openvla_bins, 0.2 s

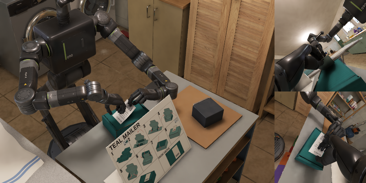R -115 97 1857, 1 75 66, 82 -38 42, 25, tips 15 27 124, 21 67 126, 4 67 125, -12 67 122, -27 69 109. L -30 63 1892, -76 65 8, 50 50 71, 0, tips 15 -43 124, 23 -55 125, 6 -52 125, -10 -42 56, -22 -42 51. Base. Camera 2279, -1 -75 -66

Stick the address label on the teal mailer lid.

141 128 139 128 128 128 67 128 128 128 128 128 128 128 128 128 128 128 128 128 128 128 135 136 141 128 128 128 0 128 128 128 128 128 128 128 128 128 128 128 128 128 128 128 128 128 128
